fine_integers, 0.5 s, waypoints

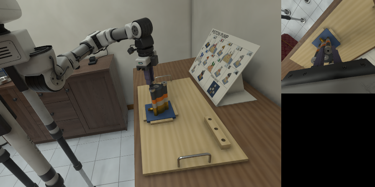R 631 -80 178, 0 0 -100, 78 62 0, 24. Base. Camera 377 -665 504, 27 81 -52, 90 -41 -17
63122,-8029,17822,13668,28243,9,2413,0,0,0

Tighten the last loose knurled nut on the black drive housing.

63038,-8008,17849,14525,27812,8,3420,-1,4,0
